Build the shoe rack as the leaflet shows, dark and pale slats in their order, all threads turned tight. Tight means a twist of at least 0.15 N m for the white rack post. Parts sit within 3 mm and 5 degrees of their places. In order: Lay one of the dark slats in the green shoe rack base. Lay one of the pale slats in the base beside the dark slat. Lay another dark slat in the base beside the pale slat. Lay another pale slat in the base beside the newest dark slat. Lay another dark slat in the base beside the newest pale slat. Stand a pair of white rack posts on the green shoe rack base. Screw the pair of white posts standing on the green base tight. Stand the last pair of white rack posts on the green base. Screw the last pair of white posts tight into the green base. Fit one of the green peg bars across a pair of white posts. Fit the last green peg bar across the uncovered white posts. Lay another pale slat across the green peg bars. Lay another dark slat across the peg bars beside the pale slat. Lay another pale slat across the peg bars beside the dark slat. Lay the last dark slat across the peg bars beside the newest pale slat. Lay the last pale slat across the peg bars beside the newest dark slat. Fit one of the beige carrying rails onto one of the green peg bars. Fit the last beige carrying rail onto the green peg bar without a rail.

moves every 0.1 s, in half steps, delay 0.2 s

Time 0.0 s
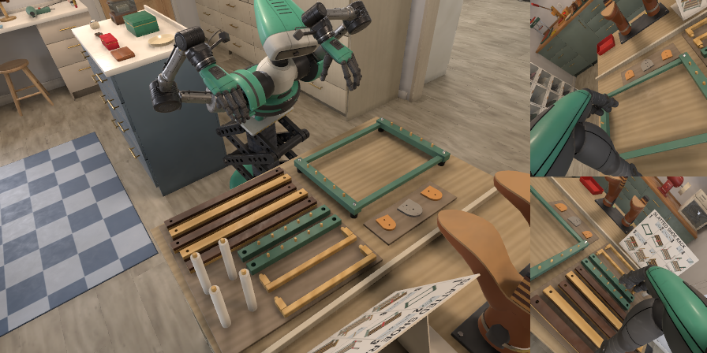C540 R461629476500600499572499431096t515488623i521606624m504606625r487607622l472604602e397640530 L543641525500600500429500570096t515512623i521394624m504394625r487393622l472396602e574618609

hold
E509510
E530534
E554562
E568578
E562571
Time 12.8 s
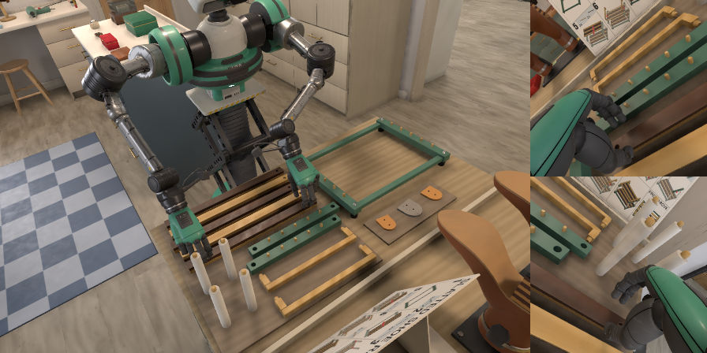C540 R435695403501600499552498415035t515522624i524572625m506572625r490540566l479539560e378598478 L505695447499600499449500586035t515478624i524428625m506428625r490460566l478461560e533630543

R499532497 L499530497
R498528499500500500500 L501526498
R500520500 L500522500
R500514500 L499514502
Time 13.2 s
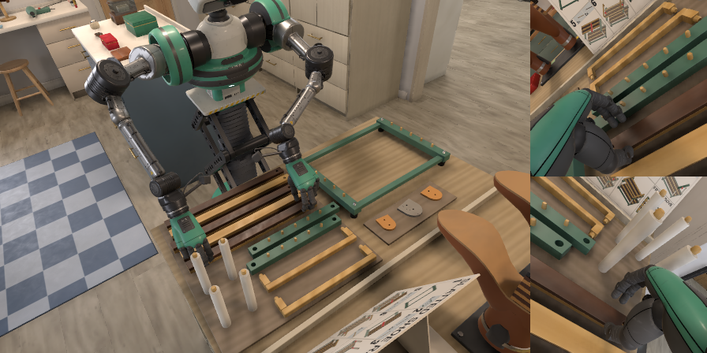C540 R434699403500600499553499415035t515522624i524572625m506572625r490540566l479539560e380601477 L505699446500600499448501585035t515478624i524428625m506428625r490460566l478461560e531632543

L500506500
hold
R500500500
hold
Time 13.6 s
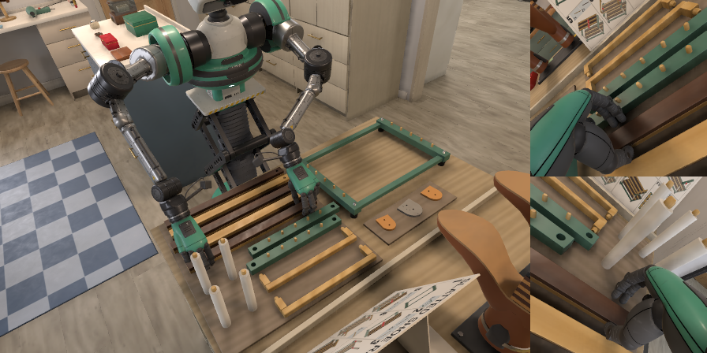C540 R434703403501600499553499415036t515522624i524572625m506572625r490540566l479539560e381602476 L505703446500600499448501585035t515478624i524428625m506428625r490460566l478461560e530634543

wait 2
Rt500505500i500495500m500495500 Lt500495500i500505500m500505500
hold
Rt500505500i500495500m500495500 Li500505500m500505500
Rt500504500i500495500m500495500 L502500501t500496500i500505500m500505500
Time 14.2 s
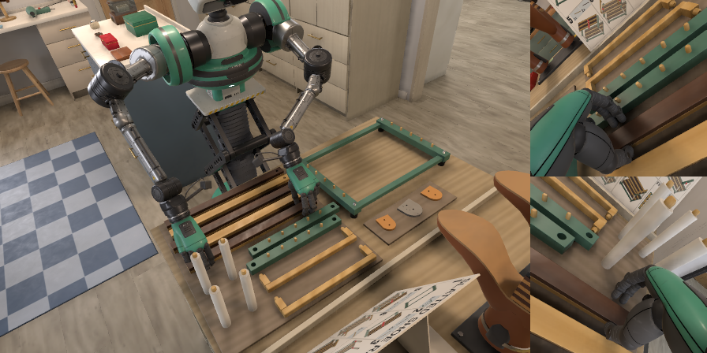C540 R434703403501600499553499415034t515523624i524571625m506571626r490540566l479539560e382602476 L505703446500600498448501585034t515478624i524429625m506429625r490460566l478461560e530634543

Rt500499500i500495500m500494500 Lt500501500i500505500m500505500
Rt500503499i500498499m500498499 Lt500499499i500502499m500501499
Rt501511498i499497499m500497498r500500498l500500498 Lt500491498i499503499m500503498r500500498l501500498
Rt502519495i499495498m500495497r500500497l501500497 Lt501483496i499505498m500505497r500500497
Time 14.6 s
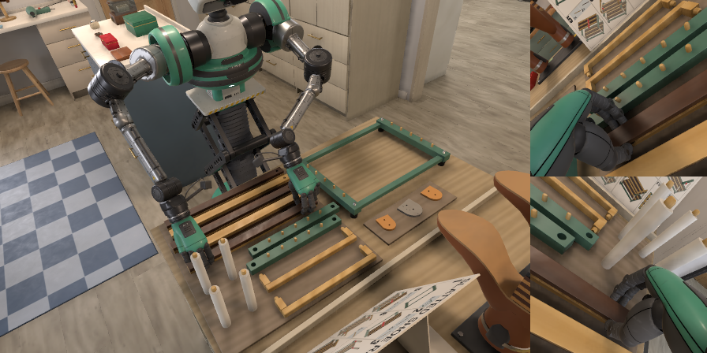C540 R434703403501600499553499415025t515525625i524566626m506565626r490540566l479539560e382602476 L505703446500600499448501585025t515475624i524435626m506434626r490460566l478461560e530634543

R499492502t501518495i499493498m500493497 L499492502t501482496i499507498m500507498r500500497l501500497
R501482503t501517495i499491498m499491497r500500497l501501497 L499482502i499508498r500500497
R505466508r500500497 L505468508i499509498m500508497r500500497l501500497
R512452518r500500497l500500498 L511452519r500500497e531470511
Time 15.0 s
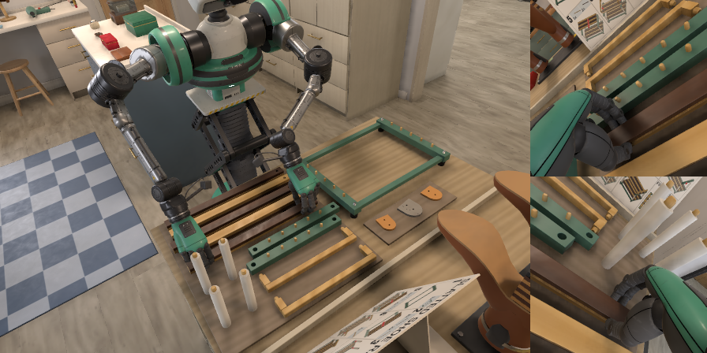C540 R434703403501600499553499415023t515528624i524566625m507566625r490540563l479539557e381602476 L505703446500600499448501585023t515473624i524435625m506434625r490460563l479461557e530634543

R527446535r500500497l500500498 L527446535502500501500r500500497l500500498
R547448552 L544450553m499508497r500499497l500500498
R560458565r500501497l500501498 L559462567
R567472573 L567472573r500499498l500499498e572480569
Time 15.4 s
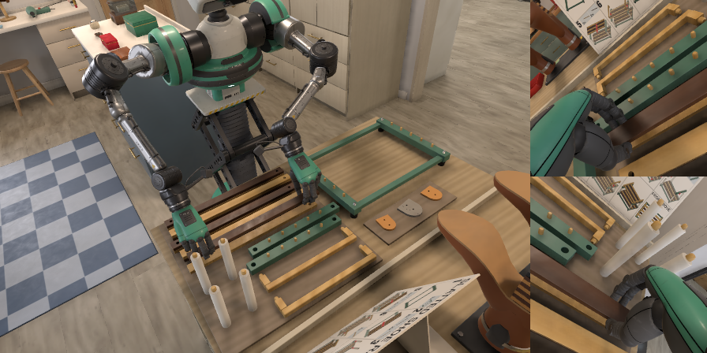C540 R437694406501600499553498415023t515528624i524566626m506566625r491540560l479540554e380594478 L508694450500600499448501585023t515473624i524435626m507435625r490460560l479461554e537628546

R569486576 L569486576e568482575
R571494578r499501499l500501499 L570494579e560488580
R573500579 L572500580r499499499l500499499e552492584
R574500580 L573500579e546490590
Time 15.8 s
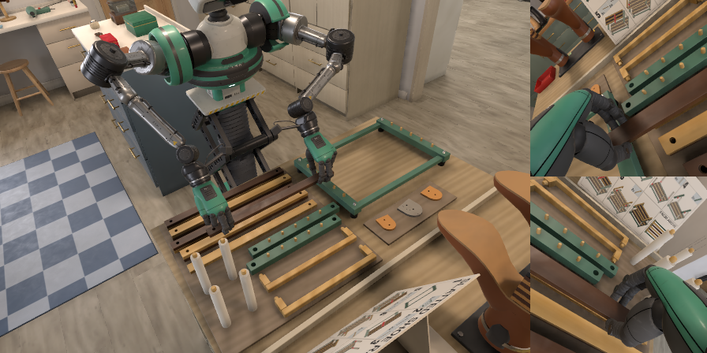C540 R452687421501600498553498415023t515528624i524566626m506566625r491541557l479541552e381588480 L522688465500600499448501585023t515473624i524435626m506435625r490459557l479460552e553624560

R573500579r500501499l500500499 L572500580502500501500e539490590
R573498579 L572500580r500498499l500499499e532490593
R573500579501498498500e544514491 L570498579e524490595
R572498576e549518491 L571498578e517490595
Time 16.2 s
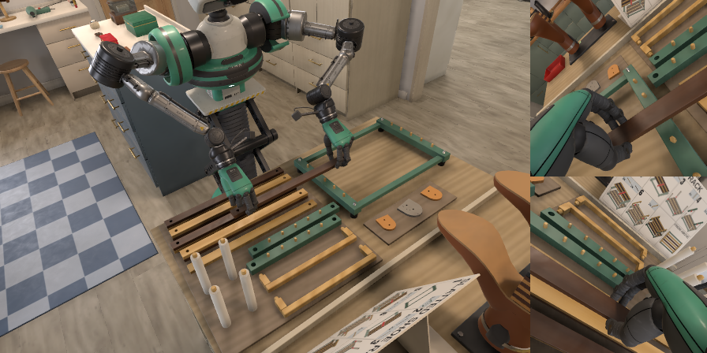C540 R468687438501600498553498415023t515528624i524565626m506566625r490542556l478542551e388589478 L538688482500600499448501585023t515473624i524435626m506435625r490458556l478459551e563622579

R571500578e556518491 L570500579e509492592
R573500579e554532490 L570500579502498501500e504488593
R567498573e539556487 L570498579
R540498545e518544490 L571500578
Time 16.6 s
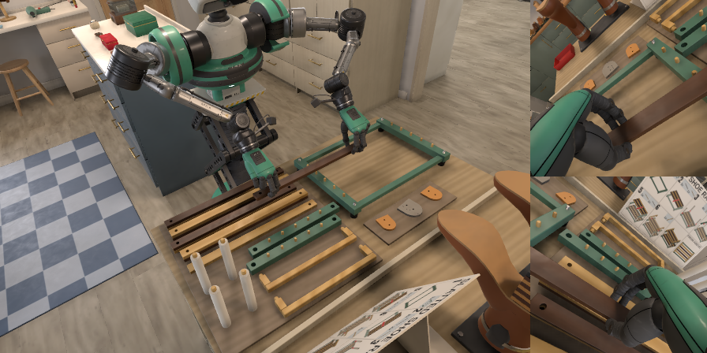C540 R484687454501600499553498415023t515528624i524565626m506566625r490542556l478541551e399591476 L554688498500600499448501585023t515473624i524435626m506435625r490457556l478458550e568620600

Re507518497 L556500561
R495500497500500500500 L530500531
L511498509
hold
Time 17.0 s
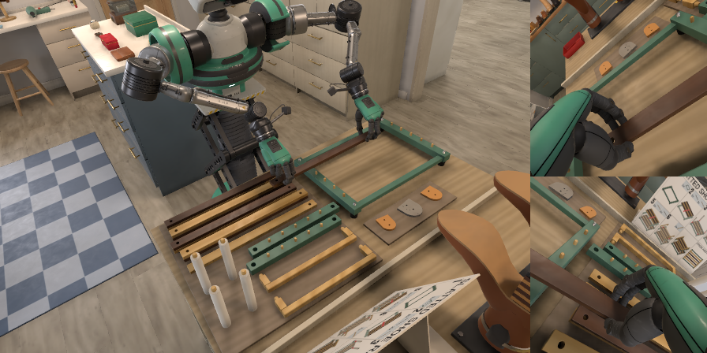C540 R495687465501600499553498416023t517527624i524565626m506566625r490542556l478541551e405599474 L569688513499600499448500585023t518473624i524435626m506435625r490457556l478458550e567618618

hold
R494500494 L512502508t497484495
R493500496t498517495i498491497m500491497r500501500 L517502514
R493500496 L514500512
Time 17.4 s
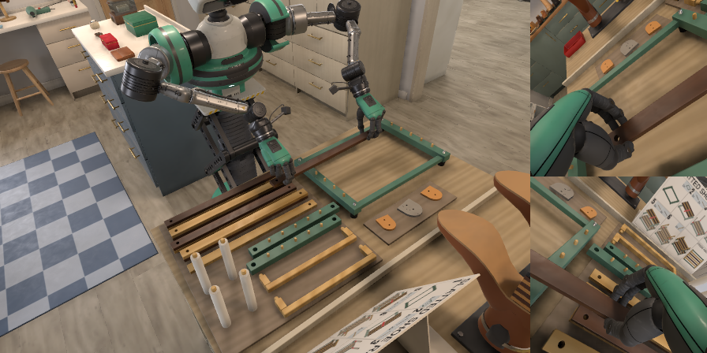C540 R494687465502600499554498416023t517527624i524565626m506566625r490542556l478541551e405599474 L569687514499600499448500585023t518473624i524435626m506435625r490457556l478458550e567618619

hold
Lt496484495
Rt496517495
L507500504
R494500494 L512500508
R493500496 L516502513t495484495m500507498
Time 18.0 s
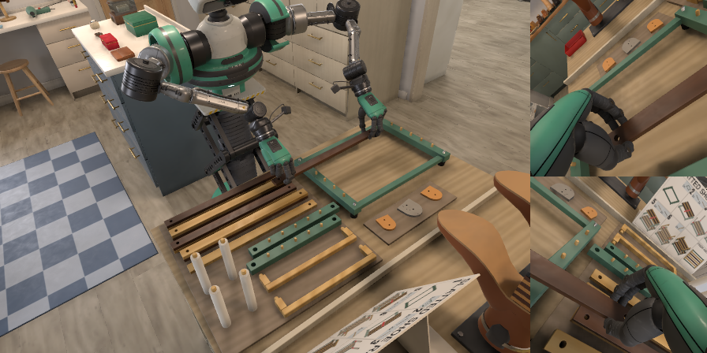C540 R495687465502600499554498416023t517527624i524565625m506566626r490543556l478541551e405599474 L571688516499600499448500585023t518473624i524435626m506435625r490457556l478458550e566618620

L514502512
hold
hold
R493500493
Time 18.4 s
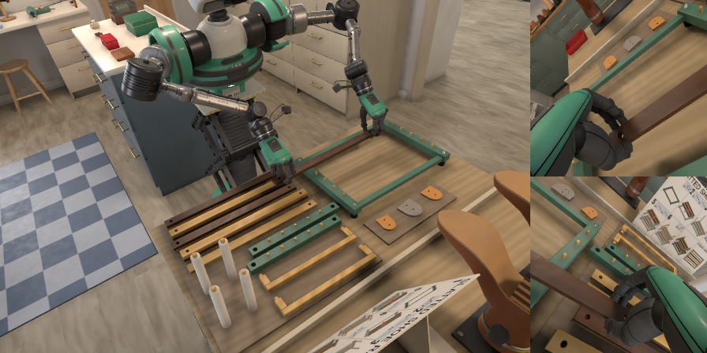C540 R495687466502600499554498416023t516527624i524565625m506566626r490543556l478541551e405599474 L573688517499600499448500585023t516472624i524434626m507435625r490457556l478458550e566618622

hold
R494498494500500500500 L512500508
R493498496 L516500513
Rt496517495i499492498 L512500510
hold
